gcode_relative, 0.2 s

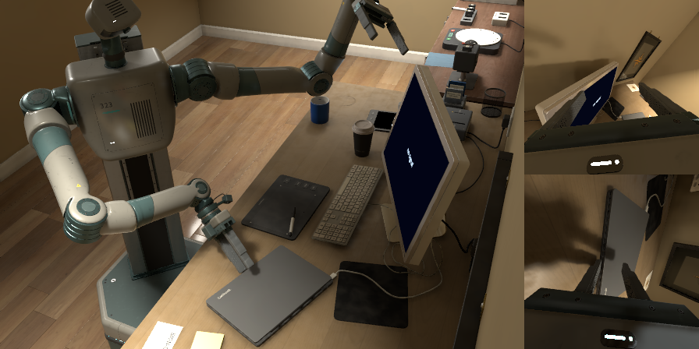R 549 215 43, 69 32 -65, 59 27 76, 50. L 331 770 543, 94 -11 -34, 10 -84 54, 128. Camera 1663 -55 1199, -77 24 -59, 33 94 -6

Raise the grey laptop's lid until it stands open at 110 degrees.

T1 G91 G1 X4.4 Y2.4 Z-1.9
